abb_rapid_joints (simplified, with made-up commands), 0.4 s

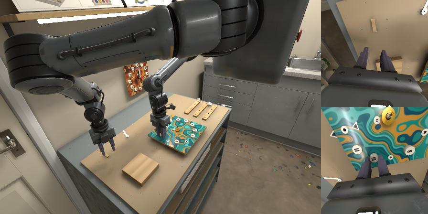R joints 63 -5 -105 76 -70 -23 83, 339 85 63, -1 1 -100, -100 5 1, 23. L joints 83 50 -121 92 -54 -6 -69, 451 338 103, 0 0 -100, -36 -93 0, 36. Torso joints 769. Base. Camera -86 584 633, 55 -66 -52, -79 -61 -7
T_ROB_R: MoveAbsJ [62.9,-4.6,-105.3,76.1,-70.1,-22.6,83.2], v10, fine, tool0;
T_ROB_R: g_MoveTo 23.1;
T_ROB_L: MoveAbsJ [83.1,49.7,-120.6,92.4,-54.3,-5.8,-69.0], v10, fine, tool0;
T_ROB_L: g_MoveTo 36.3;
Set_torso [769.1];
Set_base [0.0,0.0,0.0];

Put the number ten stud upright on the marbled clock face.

T_ROB_R: MoveAbsJ [62.6,-4.7,-105.1,75.6,-70.1,-22.7,84.0], v10, fine, tool0;
T_ROB_R: g_MoveTo 38.1;
T_ROB_L: MoveAbsJ [83.1,49.8,-120.6,92.4,-54.3,-5.8,-69.0], v10, fine, tool0;
Set_base [0.0,0.1,0.0];
